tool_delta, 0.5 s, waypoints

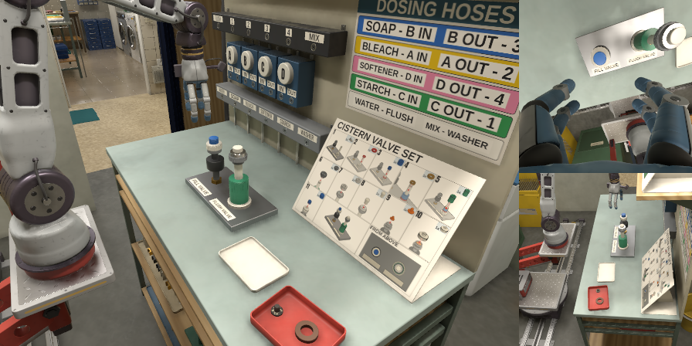R -180 344 984, 1 100 -1, 31 -1 -95, 86, tips 19 -52 147, 18 51 147, -18 51 147, -18 -50 147. Camera 621, 0 49 87, 100 0 0

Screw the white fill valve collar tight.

R477505476501500500513t500494500i500507500m500507500r500493500
